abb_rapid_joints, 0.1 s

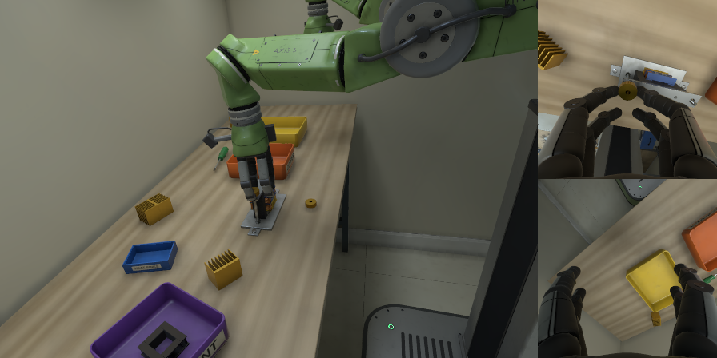R joints 36 -20 89 47 112 157 20, 408 -431 229, 0 0 -100, 55 84 0, 126, tips 18 -74 147, 18 74 147, -18 74 147, -18 -74 147. L joints -15 -30 96 22 39 -113 156, 440 89 93, -7 -1 -100, 24 -97 0, 21, tips 18 19 148, 18 -19 147, -18 -16 147, -18 16 147. Torso joints 779. Base. Camera 212 621 435, 32 -81 -49, -95 -31 -11
T_ROB_R: MoveAbsJ [35.5,-20.4,89.1,47.2,112.2,157.0,19.7], vmax, fine, tool0;
T_ROB_R: g_MoveTo 126.1;
T_ROB_R: Set_thumb [18.4,-73.8,146.7];
T_ROB_R: Set_index [18.4,73.7,146.7];
T_ROB_R: Set_middle [-18.4,73.7,146.7];
T_ROB_R: Set_ring [-18.4,-73.7,146.7];
T_ROB_L: MoveAbsJ [-15.5,-29.7,96.5,22.4,39.0,-113.2,156.4], vmax, fine, tool0;
T_ROB_L: g_MoveTo 21.3;
T_ROB_L: Set_thumb [18.1,18.5,147.6];
T_ROB_L: Set_index [18.4,-18.7,146.9];
T_ROB_L: Set_middle [-18.4,-15.5,146.6];
T_ROB_L: Set_ring [-18.4,15.6,146.5];
Set_torso [778.8];
Set_base [0.0,0.0,0.0];

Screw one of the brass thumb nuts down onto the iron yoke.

T_ROB_R: Set_middle [-18.4,73.6,146.7];
T_ROB_L: MoveAbsJ [-15.4,-29.8,96.3,22.6,39.0,-113.2,156.8], vmax, fine, tool0;
T_ROB_L: g_MoveTo 5.1;
T_ROB_L: Set_thumb [18.1,7.1,143.0];
T_ROB_L: Set_index [18.4,-5.8,141.8];
T_ROB_L: Set_middle [-18.4,-3.9,141.6];
T_ROB_L: Set_ring [-18.4,4.1,141.5];
Set_base [-0.1,0.1,0.0];
